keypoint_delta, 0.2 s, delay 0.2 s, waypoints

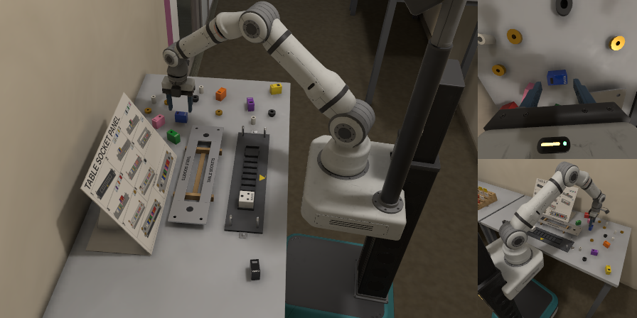R -201 1081 1444, 0 100 -1, 99 0 -15, 64. Base. Camera 1145, 1 68 73, 100 -1 0

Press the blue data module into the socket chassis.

R499502501500500501500500502 B500500500
